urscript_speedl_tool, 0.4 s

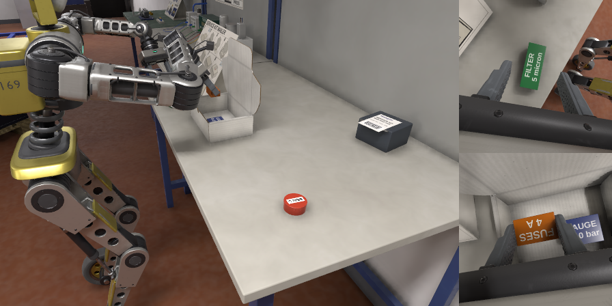R -63 403 1103, 53 82 21, 36 0 -93, 54. L -273 424 1287, 38 82 -43, -75 0 -66, 66. Base. Camera 528, 0 52 85, 100 1 0

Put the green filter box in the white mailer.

speedl(in_tool([0.060, 0.000, 0.124, -0.01, 0.03, 0.00]), a=5) # right
rq_move(149) # right
speedl(in_tool([-0.035, 0.000, 0.102, -0.01, 0.00, 0.02]), a=5) # left
rq_move(103) # left
set_base([0.000, 0.000, 0.000])
